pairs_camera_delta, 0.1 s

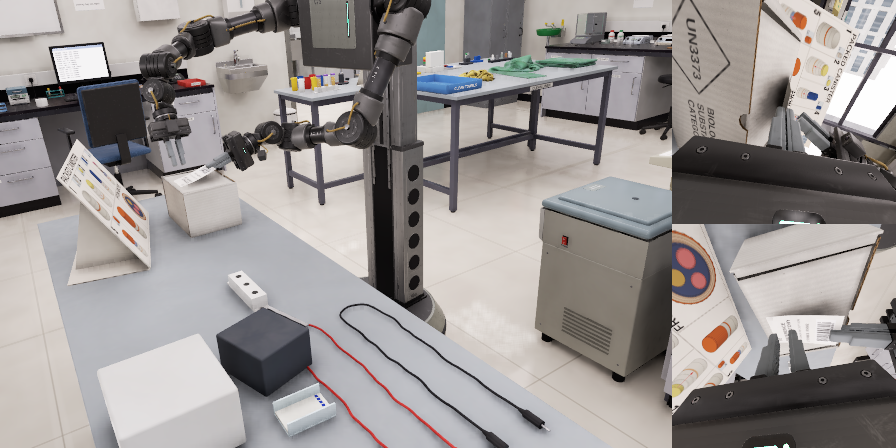R -462 -184 1541, 27 96 1, 84 -24 49, 14. L -370 -170 1559, -77 54 -34, -32 -79 -52, 0. Base. Camera 580, -6 -92 -38

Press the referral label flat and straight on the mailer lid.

R: position x=+16 y=+24 z=-14 rotation rx=+0.0 ry=+0.0 rz=+0.1 | L: position x=+3 y=+9 z=+6 rotation rx=+0.0 ry=+0.1 rz=+0.0 grip=-1 | base forward=+0 left=+0 turn_left=+0.0
